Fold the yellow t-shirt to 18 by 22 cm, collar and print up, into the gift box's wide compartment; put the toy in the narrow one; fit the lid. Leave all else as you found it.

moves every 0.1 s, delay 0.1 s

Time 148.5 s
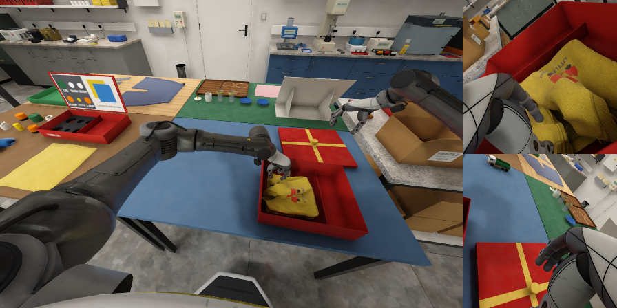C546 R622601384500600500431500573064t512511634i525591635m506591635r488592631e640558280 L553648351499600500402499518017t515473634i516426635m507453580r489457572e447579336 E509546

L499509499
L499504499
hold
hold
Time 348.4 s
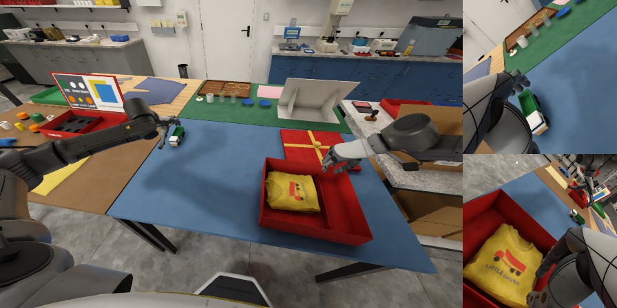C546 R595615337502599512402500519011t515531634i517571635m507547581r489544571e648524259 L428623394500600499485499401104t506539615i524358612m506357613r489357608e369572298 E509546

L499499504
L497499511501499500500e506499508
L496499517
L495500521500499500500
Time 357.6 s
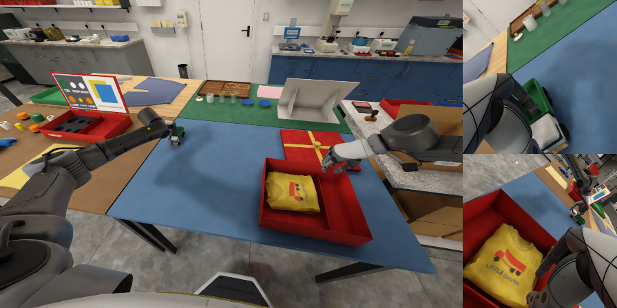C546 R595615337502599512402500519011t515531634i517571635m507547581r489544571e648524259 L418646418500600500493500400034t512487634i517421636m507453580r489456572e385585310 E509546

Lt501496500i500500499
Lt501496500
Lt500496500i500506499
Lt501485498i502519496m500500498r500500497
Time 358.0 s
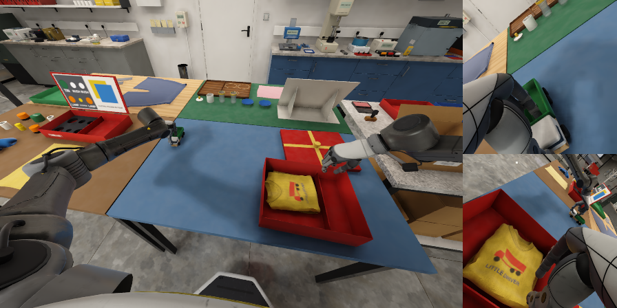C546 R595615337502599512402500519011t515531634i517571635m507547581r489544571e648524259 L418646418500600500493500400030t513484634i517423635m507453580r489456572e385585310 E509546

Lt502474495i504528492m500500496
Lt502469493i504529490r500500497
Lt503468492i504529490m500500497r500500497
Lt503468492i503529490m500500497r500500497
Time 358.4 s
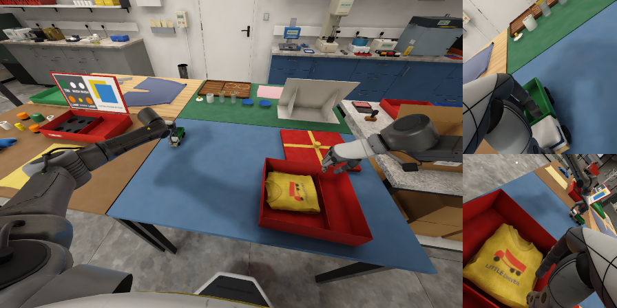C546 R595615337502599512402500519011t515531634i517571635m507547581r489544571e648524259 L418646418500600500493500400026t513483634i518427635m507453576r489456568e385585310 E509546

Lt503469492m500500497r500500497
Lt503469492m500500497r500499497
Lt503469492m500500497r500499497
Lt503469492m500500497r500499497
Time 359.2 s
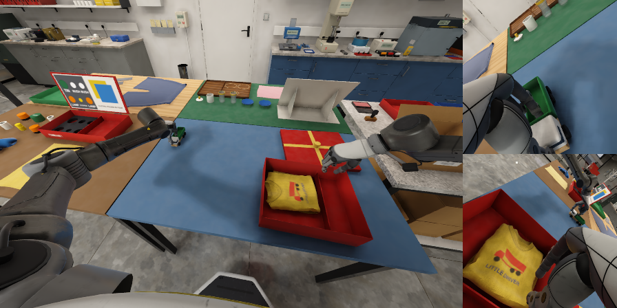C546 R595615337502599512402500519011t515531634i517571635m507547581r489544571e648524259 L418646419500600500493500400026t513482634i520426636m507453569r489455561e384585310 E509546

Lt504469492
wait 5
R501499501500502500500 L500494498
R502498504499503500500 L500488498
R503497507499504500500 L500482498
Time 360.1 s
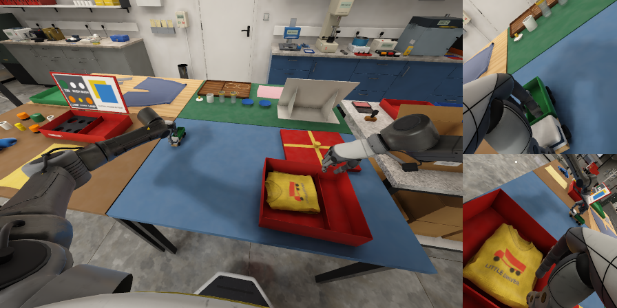C546 R595615337502599512402500520011t515531634i517571635m507547581r489544571e648524259 L418645418499600500493500400026t513481634i519426636m507452568r489454560e384585310 E509546

R503497509499504500500 L501478498500500499500
R504497511499505500500 L502476497e496487502
R505496513498507501500 L503476494
R507496515498508501500 L507477490
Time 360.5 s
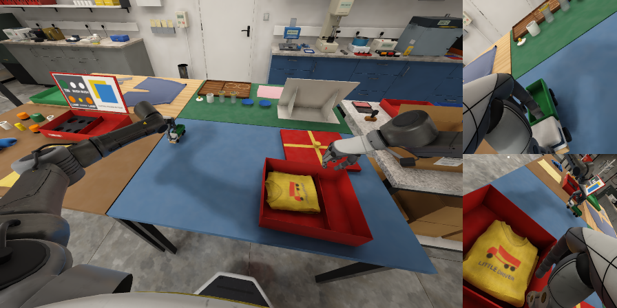C546 R597614342502600509404500528011t515531634i517571635m507547581r489544571e647523263 L419635417500600500493500400026t513481634i519426636m507452568r489454560e381579310 E509546

R507496516498508501500 L514477486500501500500
R507496517498509500500 L521478481t507470493i502531489
R507496518498509500500 L525479477500501500500t507470493
R507496517499509501500 L528482475t507470493
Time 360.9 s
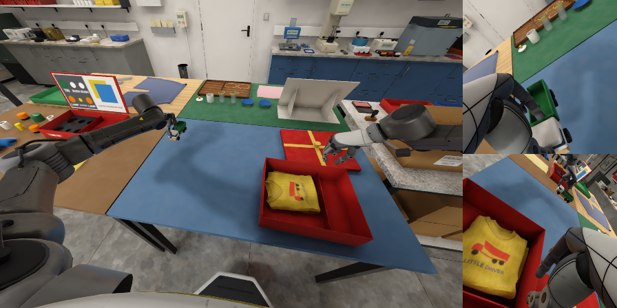C546 R600612350502600505408500540011t515531634i517571635m507547581r489544571e645523267 L426626411500600500492500400026t513481634i520426636m507452568r489454560e378576308 E509546

R506496517499509501500 L531485474499501500500t507470493i500531488
R507497517498509501500 L531488475t508470493
R507497517498509500500 L529490477500502499500t508470493i502530489
R506498517498509500500 L528492478t508470493i505529490e504500504
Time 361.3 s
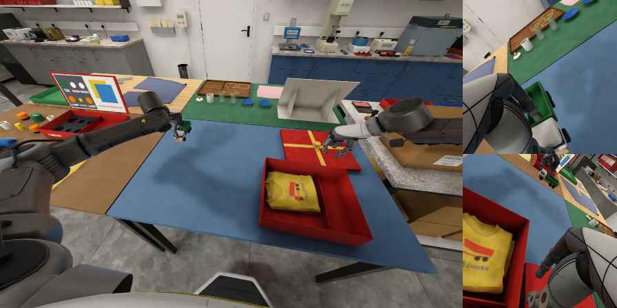C546 R603611357501600502414500551011t515531634i517571635m507547581r489544571e643524270 L437620402500600500492500400027t513482634i516426636m507452568r489454560e377575307 E509546

R506498517499509500500 L528493479499501500500t508470493
R506499516500509500500 L528493480499501500500t508470493
R506500516500510500500 L529494479t508469492
R506500516501510500500 L529494479500501500500t508469492
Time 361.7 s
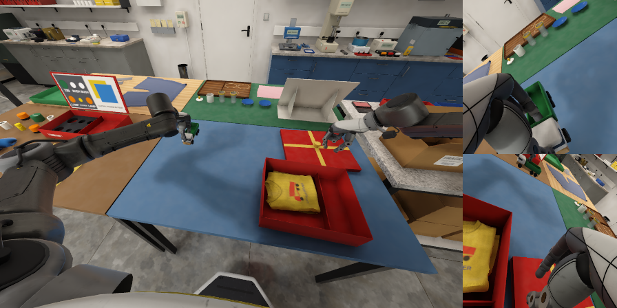C546 R606611365500600499422501562011t515531634i517571635m507547581r489544571e641524275 L450618393500600500490500401027t513482634i516426636m507452568r489454560e379576309 E509546

R505499516501509499500 L529494480t508469492
R505498516501509499500 L529494480499501500500t507470492i505530489
R504498516501509500500 L529495480t507470493
R505499516501509500500 L530496479500501500500t507470493e516504512
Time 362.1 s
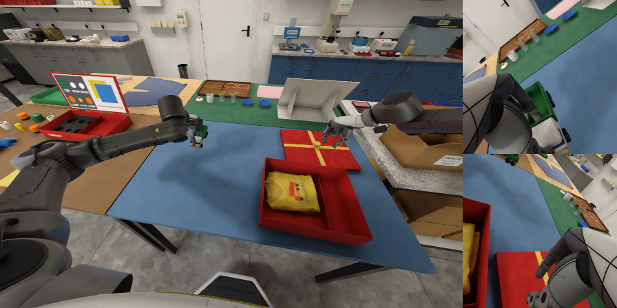C546 R608611372500600499432501573011t515531634i517571635m507547581r489544571e639524279 L463615384500600500489500401026t513481634i516426636m507452568r489454560e384579312 E509546

R505499515500509499500 L531496480500502500500t507470493
R504498515500510499500 L530496481t507469492
R503498516501509500500 L530496481t507469492
R503499514501508500500 L528497482t507470493
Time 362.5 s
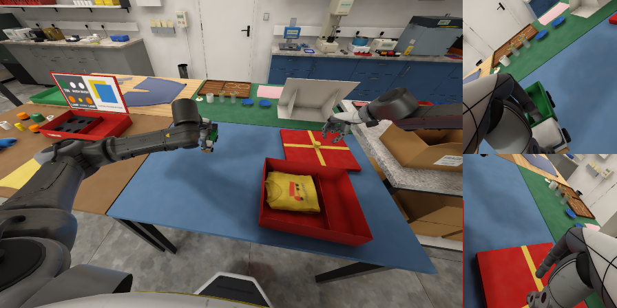C546 R611611380500600499443501582011t515531634i517571635m507547581r489544571e635524283 L476614376500600500487500401027t513482634i516426636m507452568r489454560e391581317 E509546

R503499512501508499500 L526498484500501500500
R501498510500506499500e494505509 L522498486
R502498508500505500500 L518499488
R501499506500504500500 L514499491
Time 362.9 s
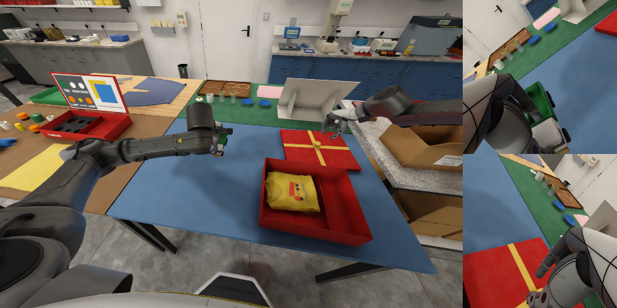C546 R612611386500600499452501588011t515531634i517571635m507547581r489544571e633525287 L488614369500600500486500401027t513482634i516426636m507452568r489454560e400584322 E509546

R500499504501503500500 L510498493500501500500
L505498495
R499498499500501499500
R499498499 L500499499
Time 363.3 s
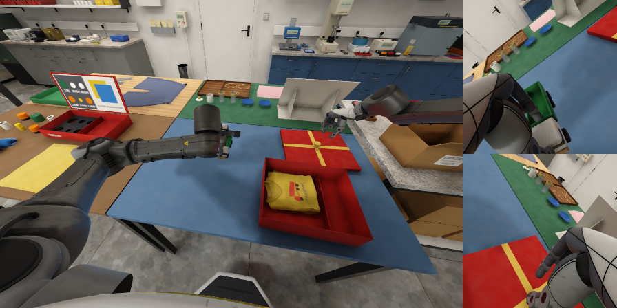C546 R613611388500600500457500590011t515531634i517571635m507547581r489544571e632525288 L493614366500600500485500401027t513482634i516426636m507452568r489454560e404585323 E509546

hold
hold
hold
L499499499
R498499498 L498499499
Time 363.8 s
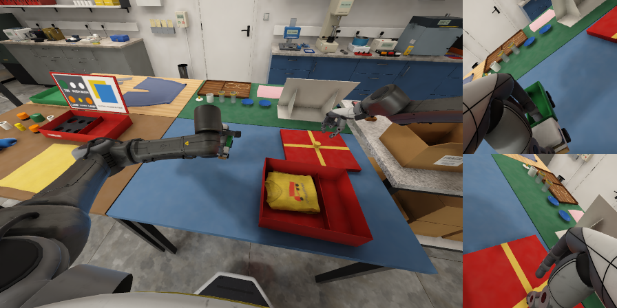C546 R613611388501600499457501590011t515531634i517571635m507547581r489544571e631525288 L493614366500600500485500401027t513482634i516426636m507452568r489454560e404585323 E509546

hold
hold
hold
B500496500
B500486500
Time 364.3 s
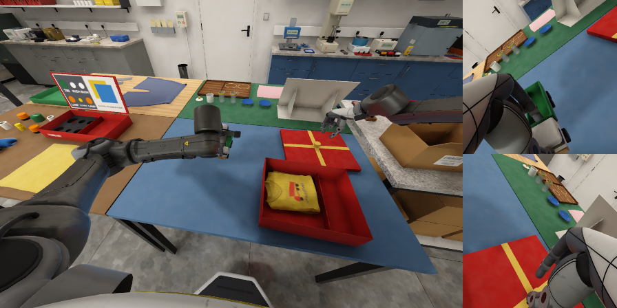C546 R612611388501600499457501590011t515531634i517571635m507547581r489544571e632525288 L493614366500600500485500401027t513482634i516426636m507452568r489454560e404585323 E509546

B500471500
B500458500
L507498498 B499450500
B499446500
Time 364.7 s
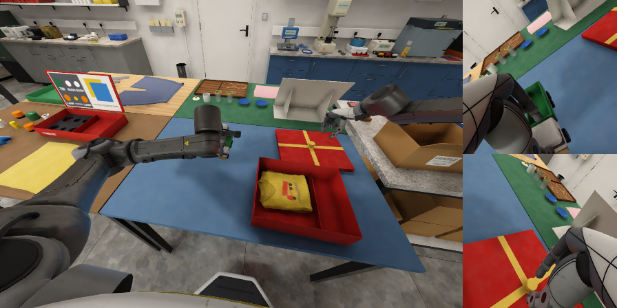C546 R613611388501600499457501590011t515531634i517571635m507547581r489544571e634525288 L494614366500600500485500401027t513482634i516426636m507452568r489454560e406585323 E509546

B500447500
B500453500
Lt504470493 B500464500
Lt504470493 B500478500
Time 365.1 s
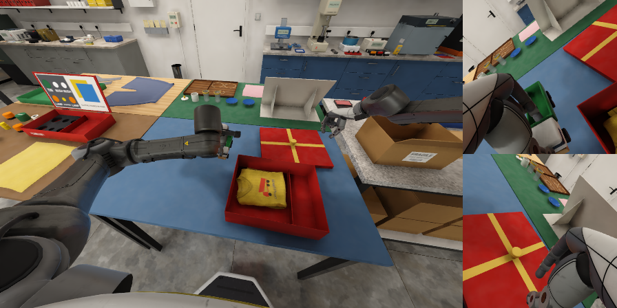C546 R612612388500600499457501590011t515531634i517571635m507547581r489544571e630525288 L492614366499600500485500401027t513482634i516426636m507452568r489454560e403585324 E509546

Lt504470493
Lt504470493
Lt504470493
Lt504470493
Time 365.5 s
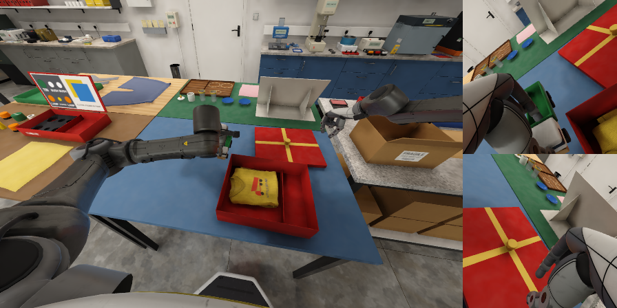C546 R612611389501600499457501590011t515531634i517571635m507547581r489544571e631525288 L492614366500600500485500401027t513482634i516426636m507452568r489454560e404585323 E509546

R504500498 Lt504470493
Lt504470493
Lt503470493
Lt503470493i505531489
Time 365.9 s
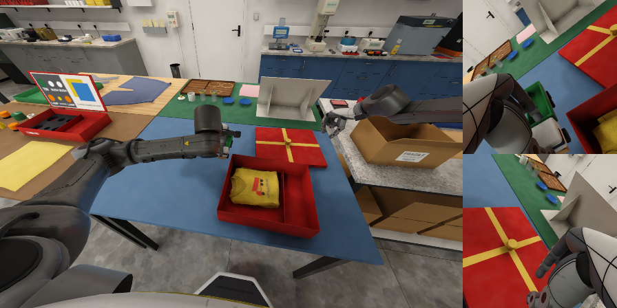C546 R612611388500600499457501590011t515531634i517571635m507547581r489544571e631525288 L493614366500600500485500401027t513482634i516426636m507452568r489454560e403585323 E509546

Lt503470493
Lt503470493
L501499498t503470493
L505499495t503470493
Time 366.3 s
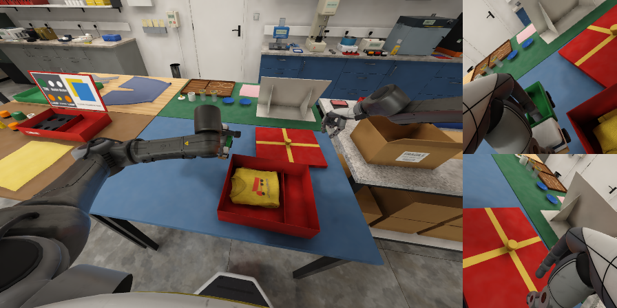C546 R612611388501600499457501590011t515531634i517571635m507547581r489544571e632525288 L493614366500600500485500401027t513482634i515426636m507452568r489454560e404585323 E509546

L509498491t503470493
L513499487500501500500t503470493
L517499484t503470493
L522499481t503470493
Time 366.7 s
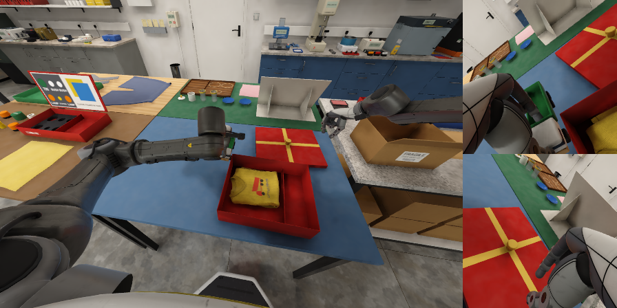C546 R612611388501600499457501590011t515531634i517571635m507547581r489544571e632525288 L497614363500600500485500401027t513482634i516426636m507452568r489454560e407587325 E509546

L526499479500501500500t503470493
L528500478t502470492
L529500477501501500500t502470492
L530500477500502500500t502470493i506531488e529497509
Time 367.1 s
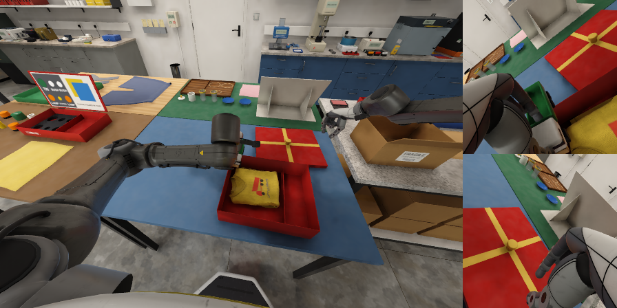C546 R612611388501600499457501590011t515531634i517571635m507547581r489544571e631525288 L508614354500600500484500401027t513482634i516426636m507452568r489454560e418590327 E509546

L530500477t502470493e526482514
L530500478500501500500t502470493e527476515
L530500479500501499500t502470493e528473514
L530499479500501499500t503469493e530471513
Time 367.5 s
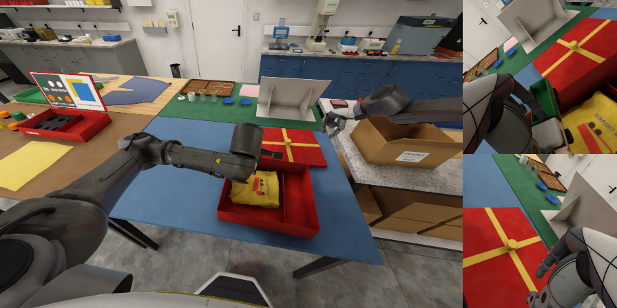C546 R612611388501600499457501590011t515531634i517571635m507547581r489544571e631525288 L524615344499600500482500402026t513482634i523427636m507452568r489454560e435581334 E509546

L530499479t503469493e533471511
L532499479t504469493e536470509
L533499479t504469493e538470506
L533500479e539477502
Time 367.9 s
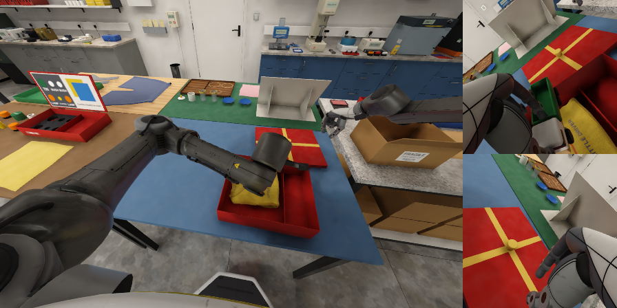C546 R612611388501600499457501590011t515531634i517571635m507547581r489544571e631525288 L538615335500600500481500402026t513482634i524427636m507452568r489454560e451568338 E509546

L532500479e540478499
L532501480e537483497
L531501482e534494494
L528502484e532492493
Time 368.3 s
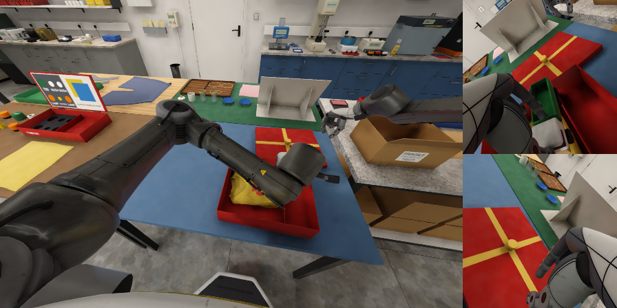C546 R612611388501600499457501590011t515531634i517571635m507547581r489544571e631525288 L551616328500600500481500402026t513482634i524427636m507452568r489454560e464562338 E509546

L524503486t507469493e529487493
L520506488t508469492e524492493
L515509491t508469492
L511509494t509469492i498531487
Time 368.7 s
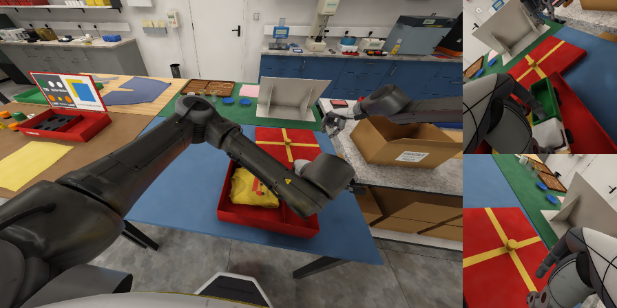C546 R612611388501600499457501590011t515531634i517571635m507547581r489544571e631525288 L563619321499600500481500402026t513482634i524427636m507452568r489454560e479559334 E509546

L506508496t509469492
L502504497t510470493
Lt510470493i495532486
Lt511470493
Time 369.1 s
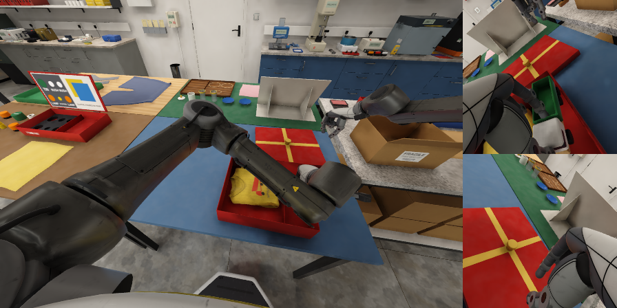C546 R612611388501600499457501590011t515531634i517571635m507547581r489544571e631525288 L566622320500600500481500402026t513482634i527428636m507452568r489454560e481560333 E509546

Lt512470493
L499499499t513470493i498531487
L499499499500499500500t513469492
L499499498500497500500t514470493
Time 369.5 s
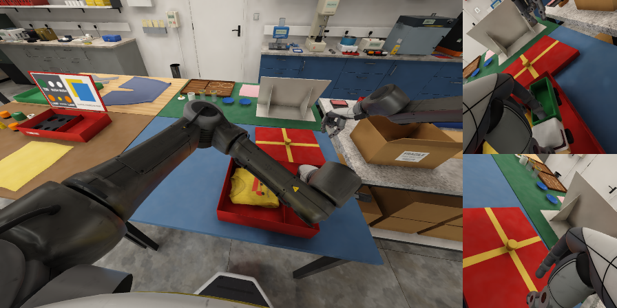C546 R612611388500600499457501590011t515531634i517571635m507547581r489544571e631525288 L566622320500600500481500402026t513482634i525427636m507452568r489454560e481561333 E509546

L499499498500496499500t514469492i495532486e506496498
L500500498500495499500t515469492e507492498
L500501498500494500500t515469492i497531487e509493497
L499502497500493500500t515468492i504527490e508495497
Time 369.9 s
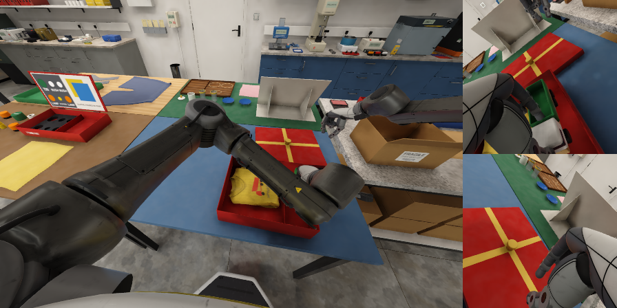C546 R612611388501600499457501590011t515531634i517571635m507547581r489544571e631525288 L566623320500600500487500401027t513483634i516427635m507452568r489454560e483559332 E509546

L498503498501493500500t515468492e510495496
L498505499501493500500t515468492e510493496
L499509498500495500500t515469492i505528490e507494497
L499515498500496500500t515469493e505503497
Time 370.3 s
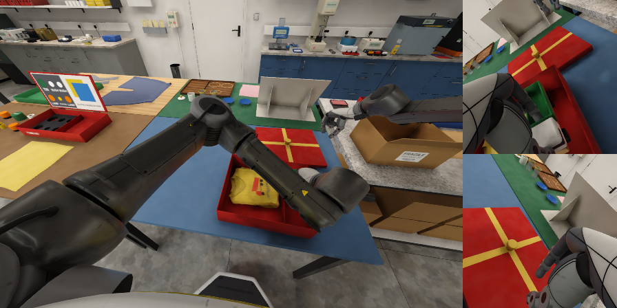C546 R612611388501600499457501590011t515531634i517571635m507547581r489544571e631525288 L566626319500600500499500400027t513482634i516426635m507452568r489454560e487556330 E509546

L499519499t515470493e504510497
L498521499500498500500t515470493i505529490e503513497
L498521498t514469493
L499520499t514469493
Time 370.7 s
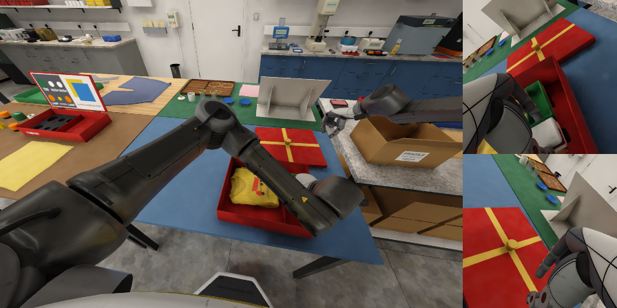C546 R612611389501600499457501590011t515531634i517571635m507547581r489544571e631525288 L566633319500600500503500400027t513482634i516426635m507452568r489454560e489559329 E509546

L499518499t514469493
L499515499t514469493
L499511499t514469493
L498507499t514469493
